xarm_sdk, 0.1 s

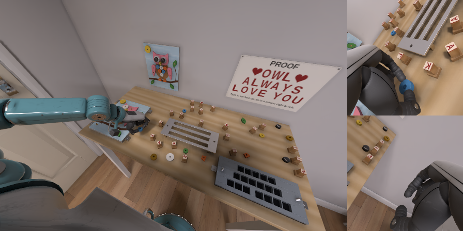R 329 -473 166, 0 0 -100, 99 -17 0, 9, tips 18 29 106, 18 64 108, 7 43 74. L 413 314 65, -1 0 -100, -91 42 1, 10, tips 18 -29 106, 18 -64 108, 7 -44 63. Base. Head 23 46. Camera 159 31 520, 64 27 -72, 39 -92 0
right.set_servo_cartesian([329.4, -473.4, 166.5, 179.8, 0.1, 80.2])
right.set_gripper_position(82)
right.move_thumb(17.7, 29.5, 106.3)
right.move_index(17.6, 64.4, 107.7)
right.move_middle(6.6, 43.0, 73.9)
left.set_servo_cartesian([413.5, 314.0, 64.6, 179.7, -0.3, -114.6])
left.set_gripper_position(86)
left.move_thumb(18.2, -29.4, 106.3)
left.move_index(17.7, -63.8, 107.6)
left.move_middle(6.5, -44.4, 63.1)
base.move(0.0, 0.0, 0.0)
head.move(22.8, 45.9)

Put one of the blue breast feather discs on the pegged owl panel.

right.set_servo_cartesian([329.7, -473.7, 166.6, 179.9, 0.1, 80.2])
right.set_gripper_position(83)
right.move_thumb(17.6, 29.6, 106.2)
right.move_index(18.3, 64.8, 108.2)
right.move_middle(6.6, 43.1, 74.0)
left.set_servo_cartesian([434.3, 371.5, 64.7, 180.1, 0.0, -105.5])
left.set_gripper_position(0)
left.move_thumb(18.3, -33.6, 103.9)
left.move_index(18.7, -57.7, 105.1)
left.move_middle(6.6, -43.9, 63.7)
head.move(22.7, 45.9)
